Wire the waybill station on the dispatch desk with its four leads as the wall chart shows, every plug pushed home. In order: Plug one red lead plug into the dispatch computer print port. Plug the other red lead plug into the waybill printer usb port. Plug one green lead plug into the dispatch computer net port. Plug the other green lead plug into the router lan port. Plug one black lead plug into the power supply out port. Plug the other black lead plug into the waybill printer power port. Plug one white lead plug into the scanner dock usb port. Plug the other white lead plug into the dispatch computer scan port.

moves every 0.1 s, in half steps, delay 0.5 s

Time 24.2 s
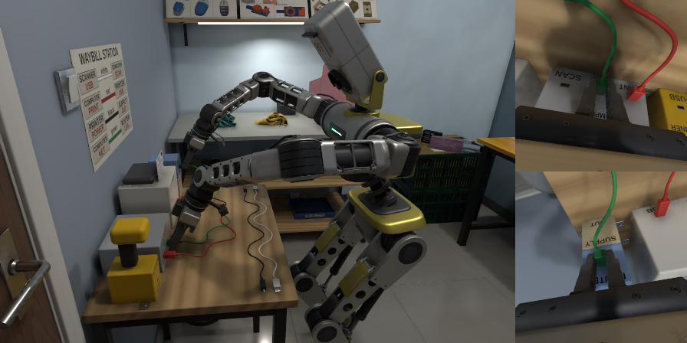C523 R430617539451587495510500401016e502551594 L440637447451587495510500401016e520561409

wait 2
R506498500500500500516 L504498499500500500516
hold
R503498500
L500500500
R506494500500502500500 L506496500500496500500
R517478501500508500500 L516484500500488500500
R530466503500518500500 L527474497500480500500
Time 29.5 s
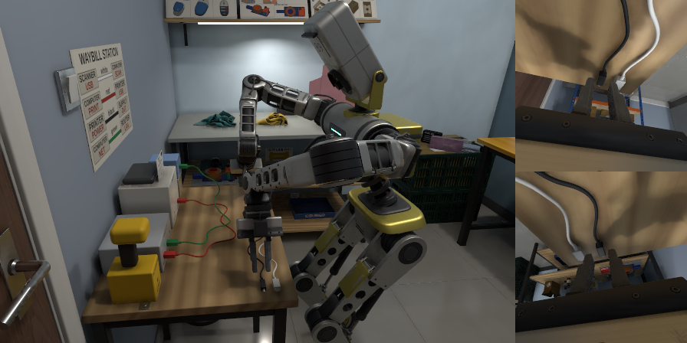C523 R486640543494587550401500488023e493555578 L501640416506586450599500512022e534558392

hold
R499500498500502500477 L500500500502500499478
hold
L500500500500500500500
hold
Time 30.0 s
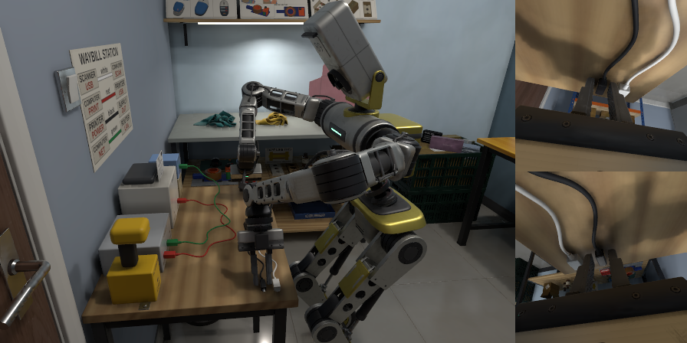C523 R486644546494587550401500488023e493559580 L502644414506586450599500512022e535562390

hold
hold
R498486501498496501500 L498486504500502500500
R494472502497492503500 L495474510500506500500
R490468506492482507500 L489468518500518500500
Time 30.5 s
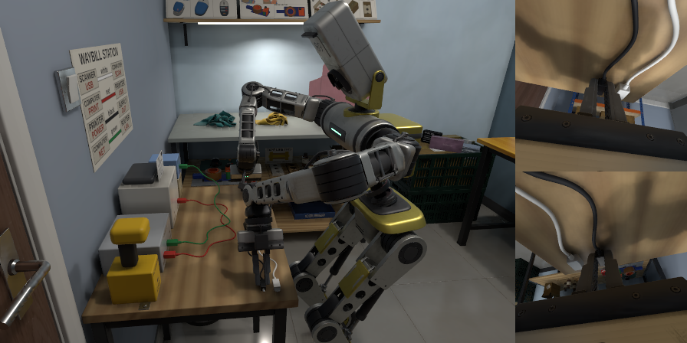C523 R485644546494587550401500489012e493559580 L502644414506587451599500512012e535562390

R485468508488474508500 L484468527500528500500
R483470507487470509500 L478468538500532500500
R477470507488468511500e532494557 L473470548500534500500
R473472508488468511500e534508560 L468472557500534500500
R471474509488468511500e539508559 L462476566500534500500
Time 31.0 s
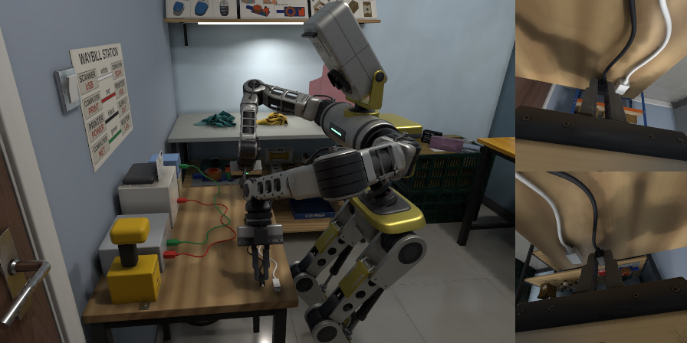C523 R485640546491587548401498484012e494557582 L501641415504587450600500508012e536560390

R468478509488468511500 L457480572500534500500
R465482509488468511500 L454482578500534500500
R461484507488468511500e545522554 L451486583500532500500
R458488507487468509500e548530554 L448490586501532502500
R457492506487470509500e545528548 L446494584501534502500
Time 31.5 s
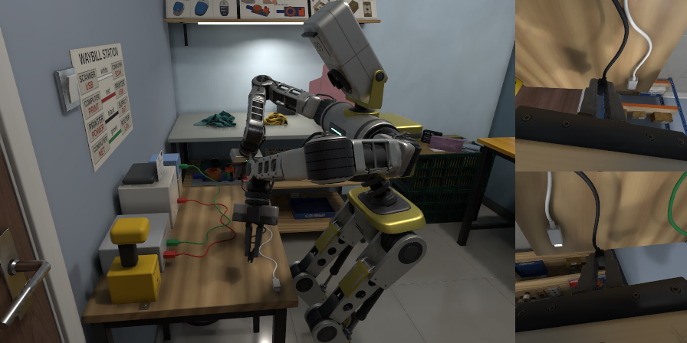C523 R478632549470590531411486457012e502554596 L493632428489587451597500477012e531555395

R457492503485470510500e540520534 L446496584500534500500
R456496501486468512500 L445498583500534500500
R457498500486468512500 L444502581501534502500
R458502497488468511500 L444506579501534502500
R457504493488468511500 L447508573500532500500
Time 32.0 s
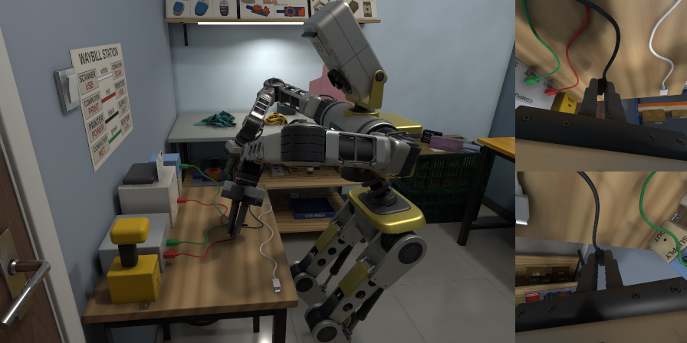C523 R467627551455589506432470433012e517560613 L479628453473587458583500445012e519554414

R458508489487468509500 L449510566501532502500
R460510487485468510500 L449512561501534502500
R463512485485468510500 L451514551500534500500
R464516484488468511500 L455516542500534500500
R465516478488468511500 L460516533501534502500
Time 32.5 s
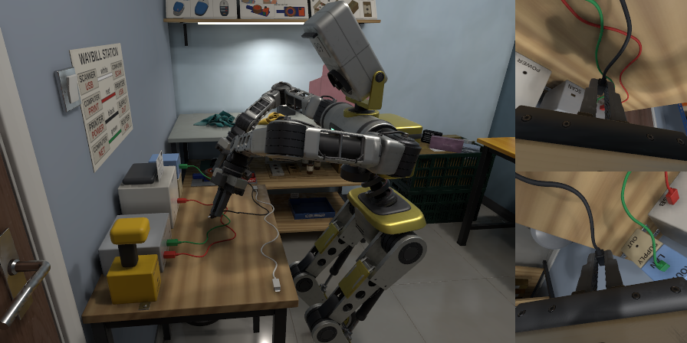C523 R455627550448583480459455421012e524565618 L463629475461587468562499422012e512557430

R468516475488468511500 L463516525501534502500
R469518474488468511500 L468514518501534502500
R471520473488470511500 L470514511500532500500
R475518474491482508500 L471512504500522500500
R482514479 L474510501500510500500
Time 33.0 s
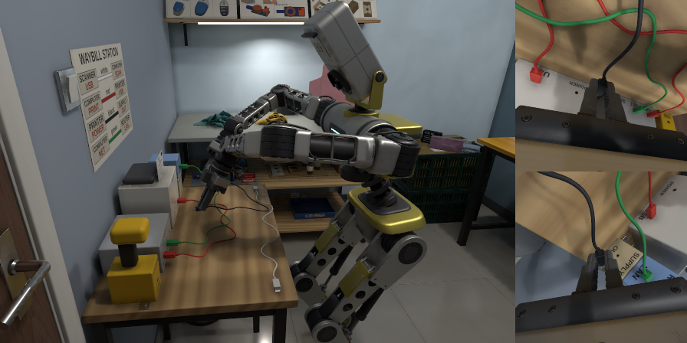C523 R444631546451574454488442419012e522567617 L451633488453587483534499406012e510563438

R491508487 L487506501
L497502500
hold
L499500498
hold
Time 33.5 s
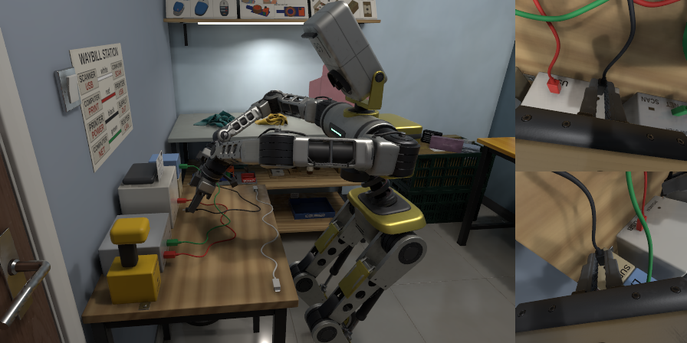C523 R437636540456566439508435424012e516572613 L443637491451587494511500401012e510566438

hold
R497500500
R487500501 L490500495
R480502502 L481500487502502499500
R477502501 L478502490
R479502500 L479500494
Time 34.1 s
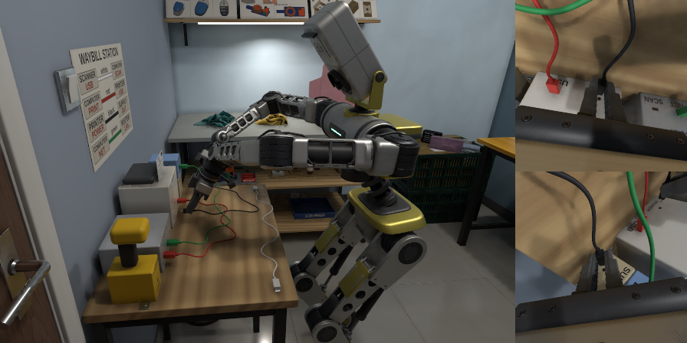C523 R437636538456566439508435424012e514572612 L442637491450587494511500401012e510567439

R480500499 L482500500
R479500497 L480500499
R475500496 L477500499500500503500
R472500495 L475500498
R475500496 L475500498
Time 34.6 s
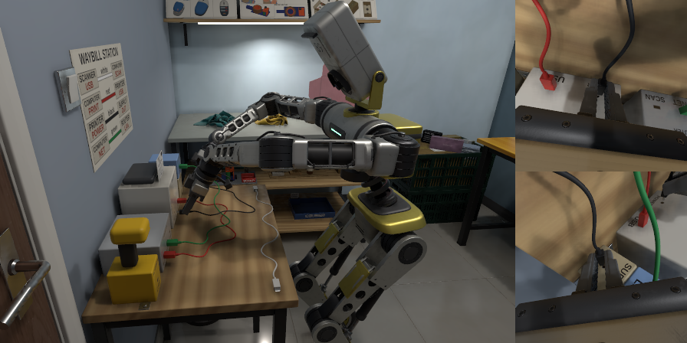C523 R433637539456566439508435424012e512574610 L438637489451587495510500401012e510568439

L484500500
R493500498 L494500500
R502500499 L503500500
R502500499 L506500500
R502500499
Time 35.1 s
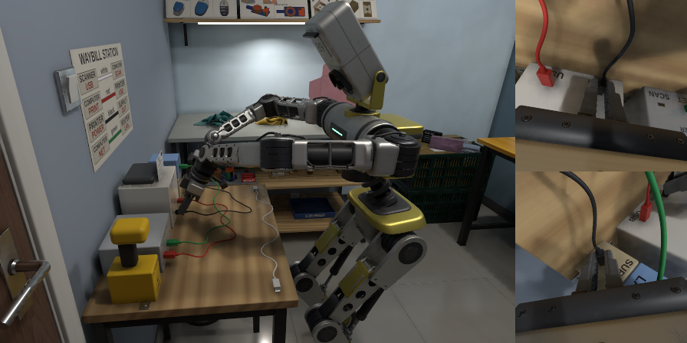C523 R430637539458567439508435424012e510575608 L435637489452588494511499401012e510570442

hold
hold
hold
hold
hold
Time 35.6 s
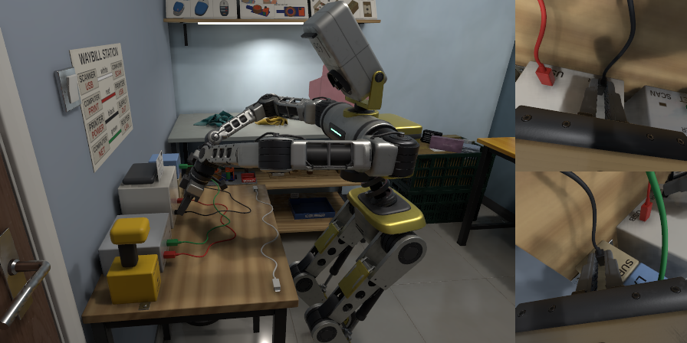C523 R430637538456566439508435424012e510575608 L435637489450586495510500401012e509569440

hold
R504500499500500500520 L504500502500500497520
hold
R500498500 L504500502500500500500
hold
R504494505502502499500 L506494498500496500500
R513484515503508497500 L514482495500492500500
R524476521508516493500 L526476490500484500500
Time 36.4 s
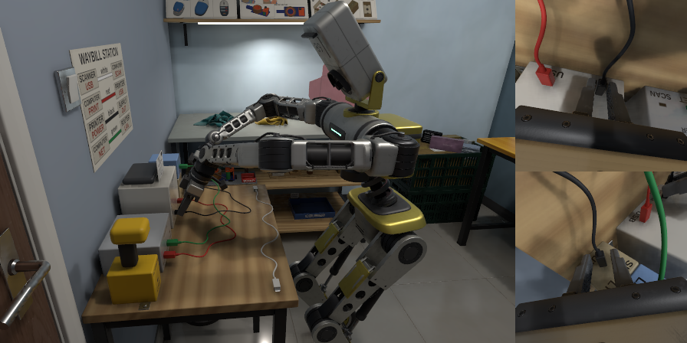C523 R430637538456566439508435424032e511575609 L436637489451587495510500401032e510570441

R534472523511524491500 L538476483500474500500
R543470521512530489500 L546476473500468500500
R550470517514532488500e531482523 L555480465500468500500
R553472515515534490500e532500525 L562484456499468498500
R556474515515536490500 L567486449499466498500e512468463
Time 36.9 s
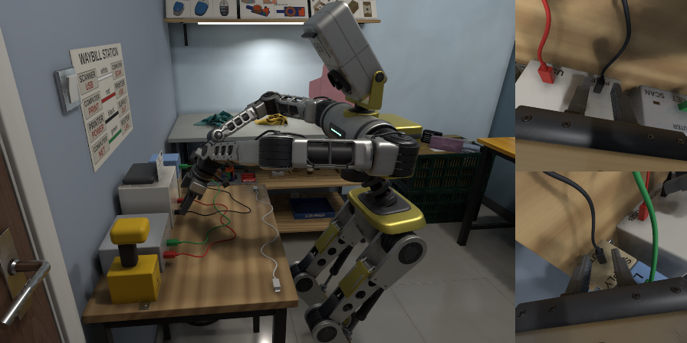C523 R433634541454569444501437422032e513570611 L439634488451587492517500401032e510566439

R560474508512534489500 L572488442499466498500e516468457
R565476504512534489500 L576490438500466500500e517474453
R567482500514534488500 L576496435502466499500e520480450
R565484496514534488500 L575496434500466497500
R566488493514532488500 L575498431499466498500
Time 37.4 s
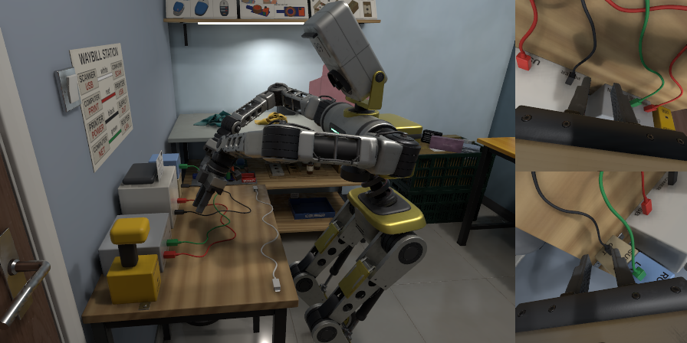C523 R447626546448579468472449419032e521564616 L455629478456587477546500411032e512558430

R567490492514532488500 L574498430499466498500
R566494487514534488500 L572500431499466498500
R565498486515534487500 L571500432499466498500
R562502483515534487500 L568502432500466497500
R558506481514534488500 L564504433500466497500
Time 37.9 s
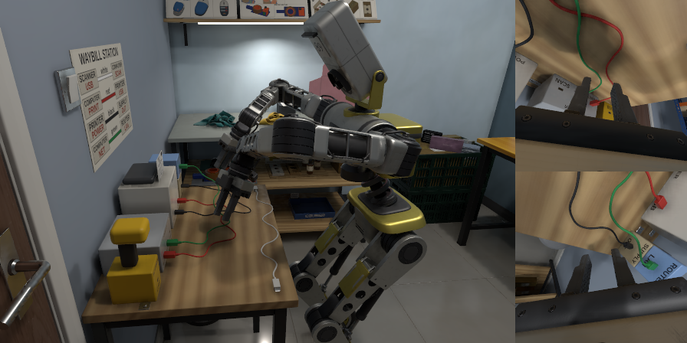C523 R463621546450586492445461426032e520561615 L473627462464587466569501428032e517553419

R554510482514532488500 L558504439499466498500
R548514485514532488500e458482428 L552504444499466498500
R543516486514534488500e463482431 L546506446500468500500
R538520488514534488500 L539506450500468500500
R530524492512532489500 L534508457499466498500
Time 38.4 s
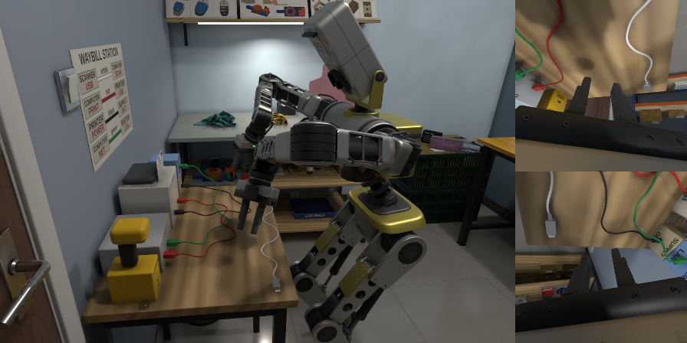C523 R481620542461590518421477444032e509554604 L493627443477587456588500453032e525551405

R523526496512532489500 L528510465499466498500
R517528501512530489500 L520512472500470500500
R508530506509522492500 L511514477500476500500
R504524510505514496500 L505512485499484498500
Le498496501
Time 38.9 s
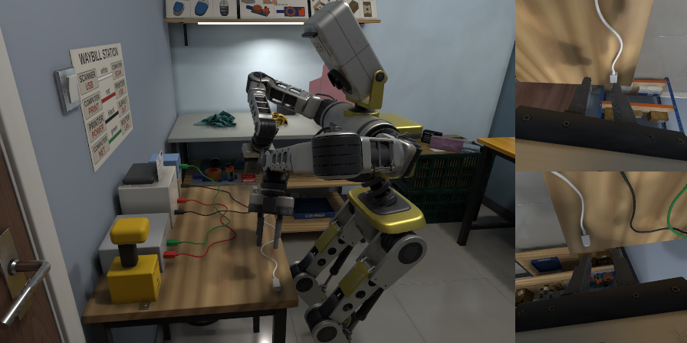C523 R494625538481589541404493472032e496551583 L506629427493587451599500487032e535553392

R500502500500500500500
hold
hold
L500500500
R501502502 L500502500
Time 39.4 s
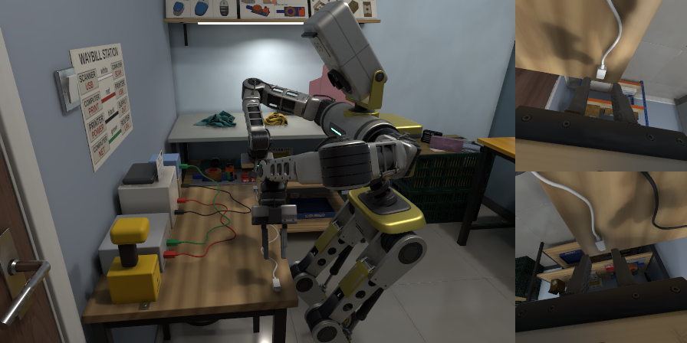C523 R496631539495587550401500490032e493555578 L509631422504587450600499506032e537555390

R501514510500496500500 L501514492501498502500
R500528518500492500500 L501528483501494502500
R501536523500490500500 L500536479500494500500
R501536523500490500500 L500538479500494500500
R500534521 L501536480
R497530518500498500500 L503530482
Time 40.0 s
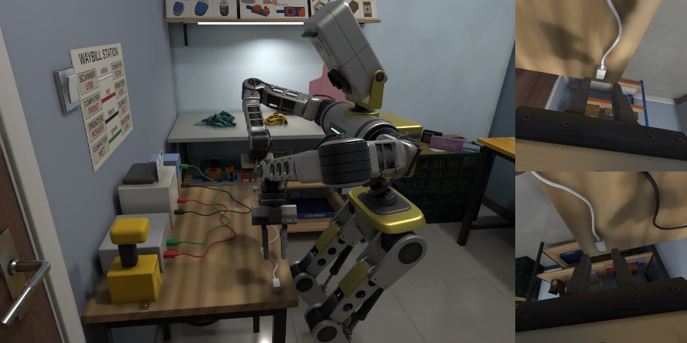C523 R496632540494587549401500488032e493556579 L509633421503587450600500506032e537555390

R496524514 L502522487
R498516510 L501516492
R500508506 L500508494
hold
L500500500
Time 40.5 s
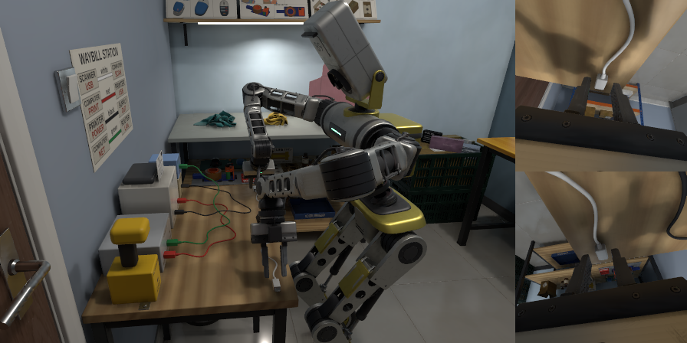C523 R496641545491587549402500482032e494560582 L510641416505587451599500511032e538560388

R500500500500500500468 L500500500500500500468
hold
hold
hold
hold
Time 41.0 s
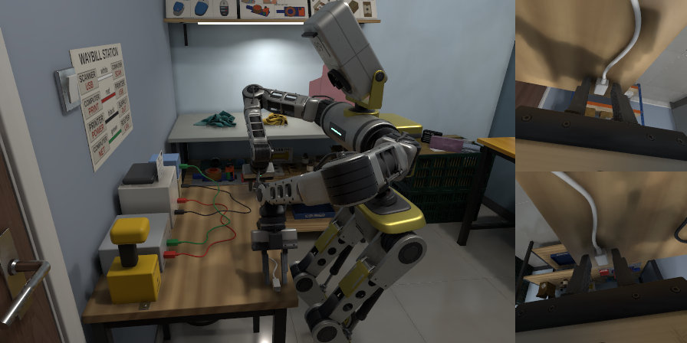C523 R496644547491587549402500482032e494562583 L510644414505587451599500510032e539562387

hold
R500484500 L497486500500504500500
R497466500500498500500 L493474501500508500500
R489450496500484500500 L487470501500518500500
R481440490500470500500e512454505 L480472499500530500500
R477438477500464500500e509456492 L475474498500536500500
R474440461500464500500 L467476499500536500500
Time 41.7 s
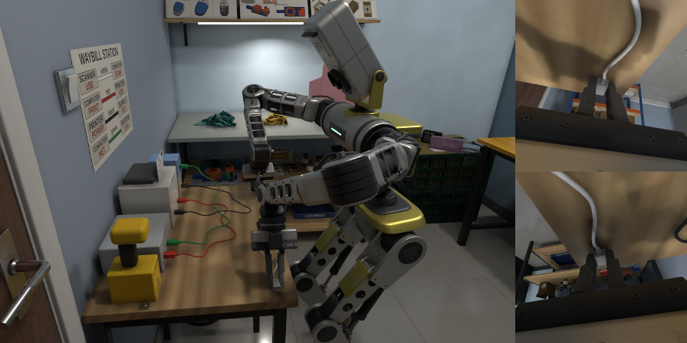C523 R496643547491587549402500482016e494561584 L510643414505587451600500509016e539561387

R470448444500464500500 L460480497500536500500
R466456428501464502500 L455484497498536501500
R464464414501464502500 L451486498498536501500
R464472404500464500500 L449490500500536500500
R464482398499466498500 L446492499501536502500e506508495
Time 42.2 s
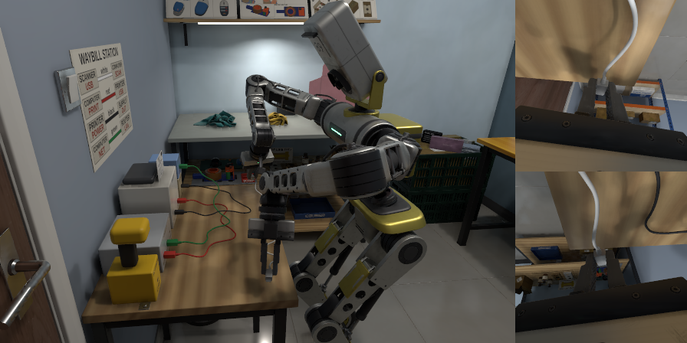C523 R492629543480587545408500460016e496553585 L505636414493587451599500486016e542558386

R464492396500468500500 L443494499501534502500e505512493
R464500396498468501500 L442498498500534500500e500506497
R463506397498468501500 L441500496500536500500e498502501
R460512400498468501500 L442502498500536500500
R458518398500468500500 L443504499501536502500
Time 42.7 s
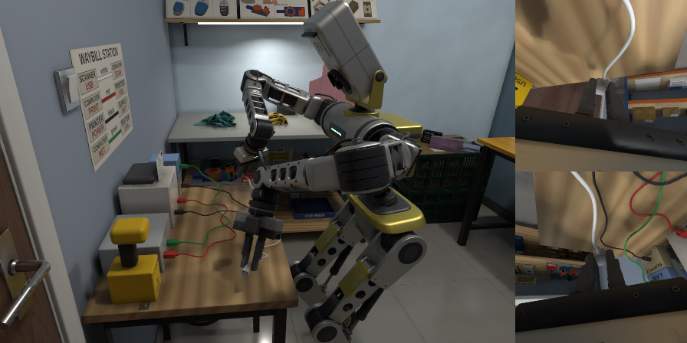C523 R482618521466587537427500432016e494547570 L491632414477587456588500453016e543555385

R455522401498468501500 L443504499501536502500
R451528405497466500500 L446506497500536500500
R447534413497464500500 L449508497500536500500
R447538421498464501500 L451508498500536503500
R448540434498462501500 L456508499500536503500
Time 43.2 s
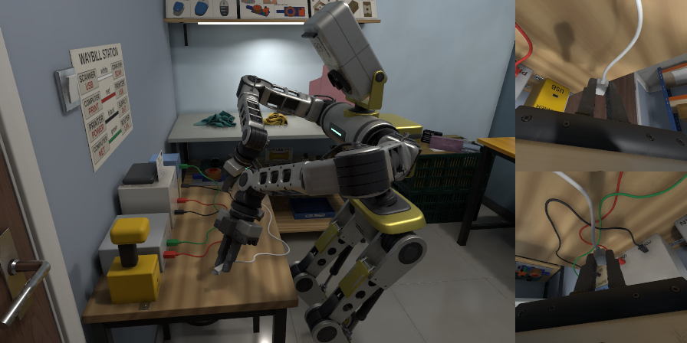C523 R472619493457587525451501413016e491549549 L475632413464587466568500426016e543557385

R449538449498462501500 L460508497500536500500
R451536463498462501500 L463508498500536500500
R455532476498466501500 L466510498500534500500
R461524486500478500500 L469508498500524500500
R468518494500490500500 L473506497500512500500e484500512
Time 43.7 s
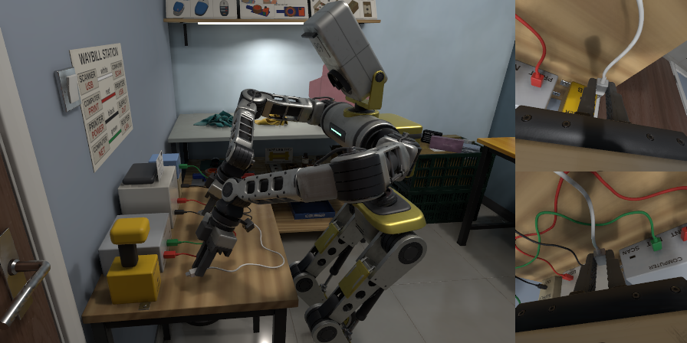C523 R458628468451587510482501402016e492558533 L461634412454586481539500408016e542559385

R482510497 L485504498
hold
hold
hold
hold
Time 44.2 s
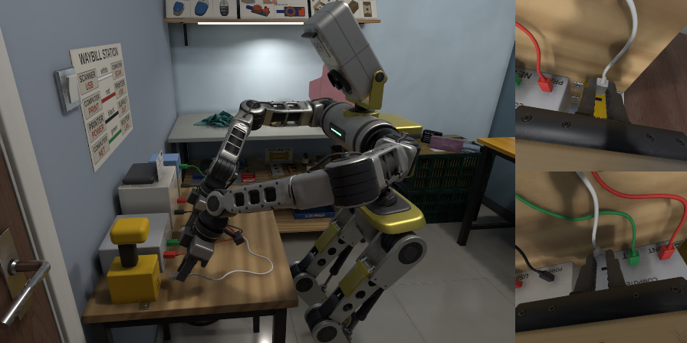C523 R446636460451587495510500400016e492566529 L451637412450587495512501401016e540562386

hold
R489500502 L489500494
R476500506 L478500487
R476500503 L476500491500502500500
R480500499 L480500496
R482500497 L483500499
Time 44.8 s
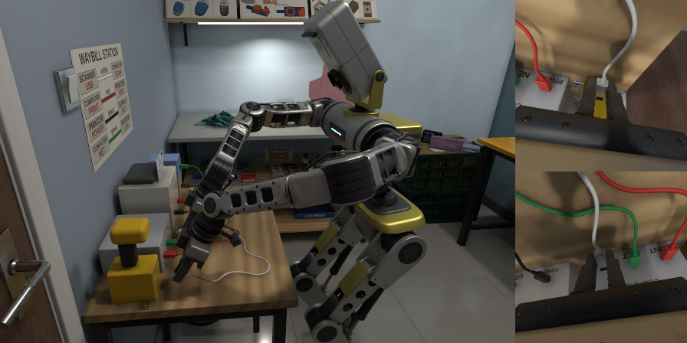C523 R445637460451587495510500401016e492568529 L450637412450587495511500401016e538562387

R480500499 L482500497
R476500500 L477500499
R472502498 L473500497
R475502498 L476502497
L486500499
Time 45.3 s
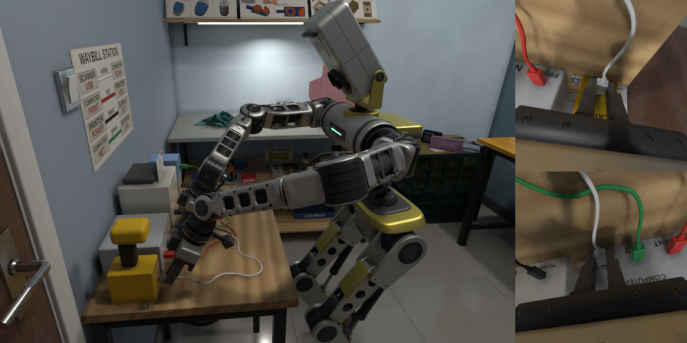C523 R440637460451587495510500401016e493569528 L445637410450587495510500401016e536563389

R493500501 L494500500
R501500502 L503500500
R504500502 L504500502
hold
R501500502
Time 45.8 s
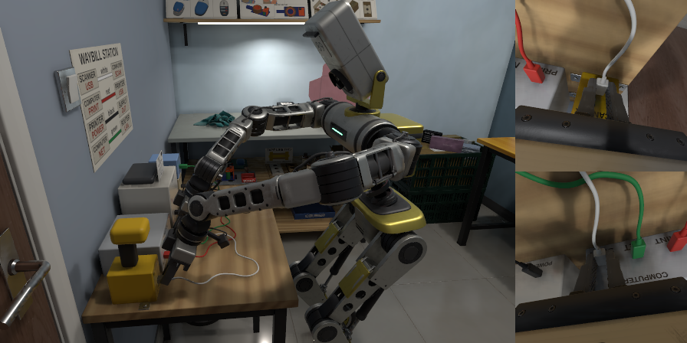C523 R438637460452588495510500401016e494571526 L444637409452587495510500401016e534564391

hold
R501500502500500500516 L504500502500500500516
hold
hold
hold
R501498502 L500498500
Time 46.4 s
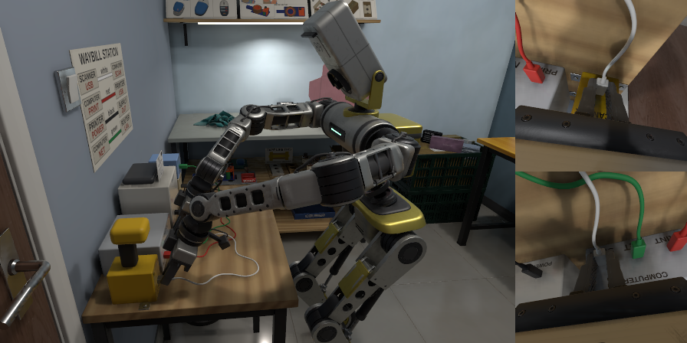C523 R438637460450587495510500401016e493570527 L444637409450587495510500401016e535563390

R511484504 L506488500
R519468507 L514476501
R529454517 L523466501
R538448531 L530460503
R542446545 L535454504
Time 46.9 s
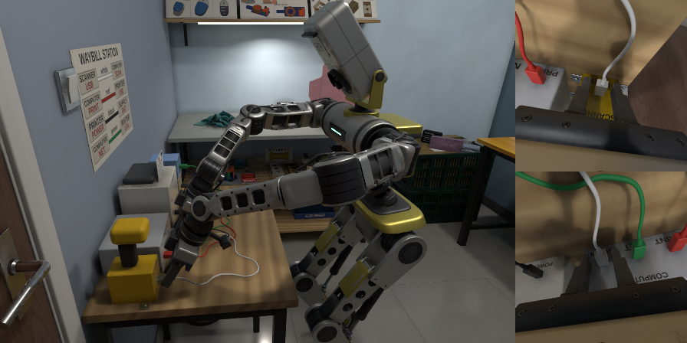C523 R438637460450587495510500401032e493570527 L444637410450587495510500401032e535563390

R543450555 L539454505
R541456565e500448569 L544456504
R541460571e504452574 L546456504
R542462575502500499500 L551456506
R540466576 L553458506e544480483
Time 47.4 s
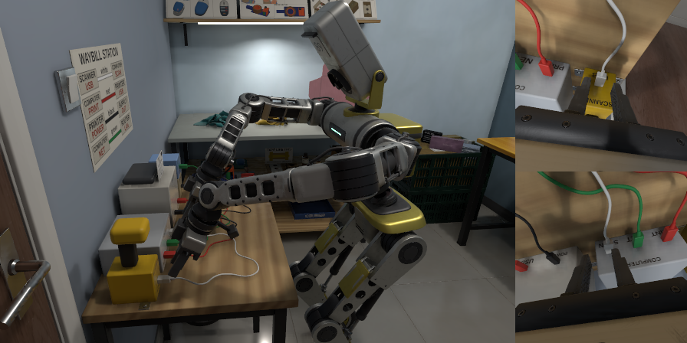C523 R447625467450586494511500401032e491559538 L451627410450586495510500401032e542558386

R539472580 L555462505
R536474580 L553466506
R531480569 L545472506
R522486552 L535478504
R511494530 L520490501
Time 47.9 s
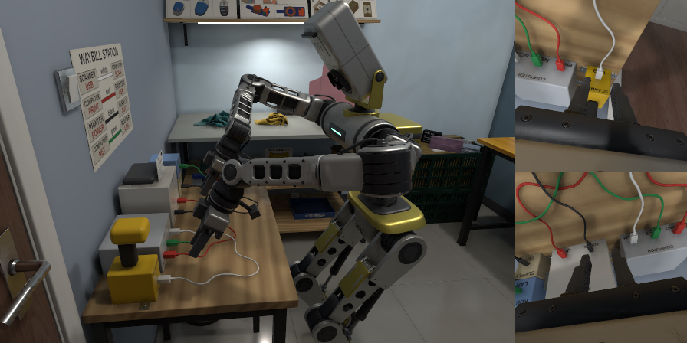C523 R457614484450586494511500401032e491549554 L463616411450586495510500401032e551554381

hold
R500500500
L500500500
hold
L500500500
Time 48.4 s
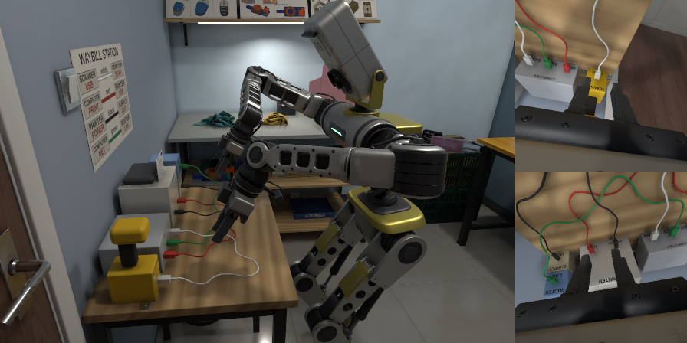C523 R465608502450587494511500401032e496543575 L475608413450586495510500401032e563553377

R498500501
hold
R498500501
hold
hold
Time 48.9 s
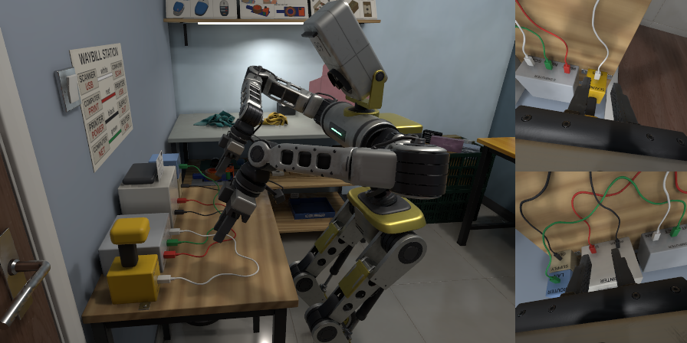C523 R465608502450587495511500401032e496543575 L475608413450587495510500401032e563553377

hold
hold
hold
hold
hold
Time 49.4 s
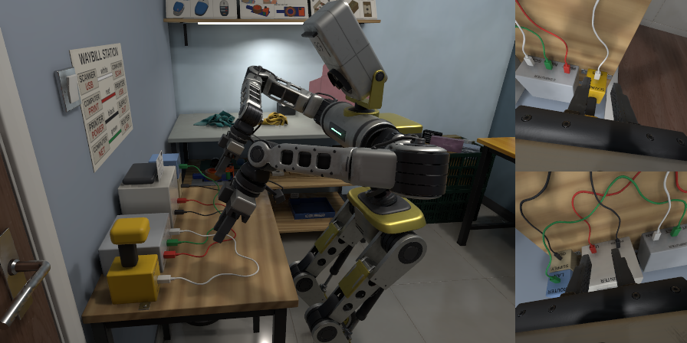C523 R465608502450587495511500401032e496543575 L475608413450587495510500401032e563553377

done
